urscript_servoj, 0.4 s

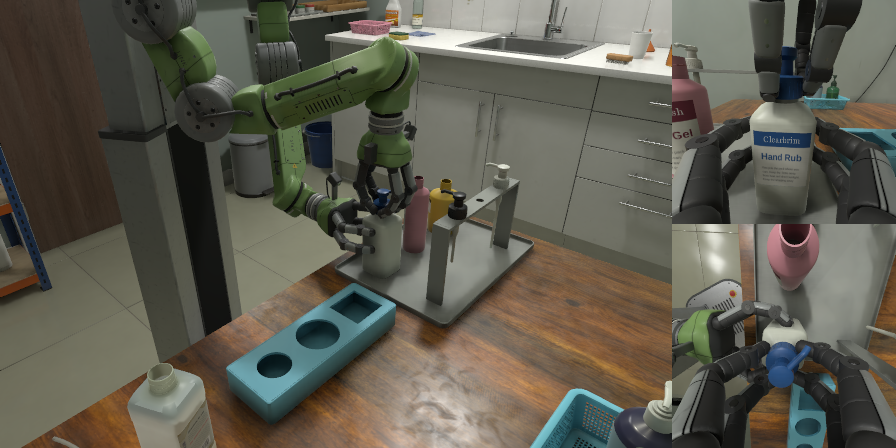R joints -12 -8 17 100 127 141 161, 409 -120 147, -2 2 -100, 92 -39 -3, 27, tips 18 -22 146, 18 21 146, -18 12 145, -18 -6 143. L joints -63 -9 23 27 25 68 45, 407 -115 85, 89 -45 0, -45 -89 0, 53, tips 19 34 146, 18 -35 146, -18 -35 146, -18 34 146. Torso joints 825. Base. Camera 555 -919 558, -25 84 -48, 96 27 -2
servoj([-0.2140, -0.1356, 0.2953, 1.7417, 2.2100, 2.4671, 2.8060]) # right
rq_move(201) # right
set_thumb([0.018, -0.022, 0.146]) # right
set_index([0.018, 0.021, 0.146]) # right
set_middle([-0.018, 0.012, 0.145]) # right
set_ring([-0.018, -0.006, 0.143]) # right
servoj([-1.0937, -0.1516, 0.3991, 0.4650, 0.4317, 1.1877, 0.7834]) # left
rq_move(148) # left
set_thumb([0.019, 0.034, 0.146]) # left
set_index([0.018, -0.035, 0.146]) # left
set_middle([-0.018, -0.035, 0.146]) # left
set_ring([-0.018, 0.034, 0.146]) # left
set_torso([0.825])
set_base([0.000, 0.000, 0.0000])

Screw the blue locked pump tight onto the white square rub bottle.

servoj([-0.2173, -0.1370, 0.2969, 1.7430, 2.2096, 2.4698, 2.8073]) # right
rq_move(186) # right
set_thumb([0.018, -0.025, 0.146]) # right
set_index([0.018, 0.025, 0.147]) # right
set_middle([-0.018, 0.024, 0.146]) # right
set_ring([-0.018, -0.027, 0.146]) # right
servoj([-1.0991, -0.1539, 0.4039, 0.4647, 0.4419, 1.1874, 0.7741]) # left
rq_move(179) # left
set_thumb([0.018, 0.003, 0.136]) # left
set_index([0.018, 0.013, 0.124]) # left
set_middle([-0.018, 0.013, 0.125]) # left
set_ring([-0.018, -0.010, 0.128]) # left
